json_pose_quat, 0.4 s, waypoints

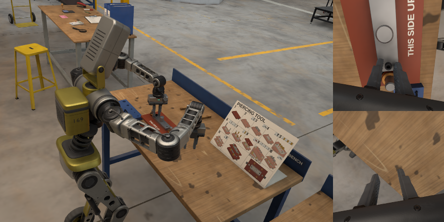R 374 -360 191, 0 0 -100, 87 -50 0, 35. L 438 39 128, -1 -5 -100, -95 32 0, 21. Base. Camera -392 -1165 1032, 51 69 -51, 83 -55 10
{"right": {"position": [0.374, -0.360, 0.191], "rotation": [0.002, 0.866, 0.500, -0.001], "gripper": 0.035}, "left": {"position": [0.438, 0.039, 0.128], "rotation": [0.019, 0.583, -0.812, 0.015], "gripper": 0.021}, "base": [0.000, 0.000, 0.000]}

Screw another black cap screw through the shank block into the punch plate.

{"right": {"position": [0.374, -0.360, 0.192]}, "left": {"position": [0.439, 0.038, 0.128], "rotation": [0.010, 0.883, -0.469, 0.021]}}
